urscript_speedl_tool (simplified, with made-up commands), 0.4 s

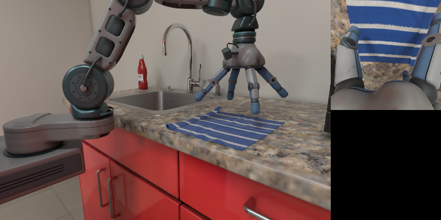R 216 123 609, 0 100 0, -4 0 100, 160, tips 0 -94 158, 124 0 138, 0 94 157, -124 0 138. Camera 1096, -1 23 97, 100 3 0

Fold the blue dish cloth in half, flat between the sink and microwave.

speedl(in_tool([0.021, -0.050, 0.002, 0.02, 0.02, 0.69]), a=5)
rq_move(0)
set_thumb([0.000, 0.000, 0.000])
set_index([0.000, 0.000, 0.000])
set_middle([0.000, 0.000, 0.000])
set_ring([0.000, 0.000, 0.000])
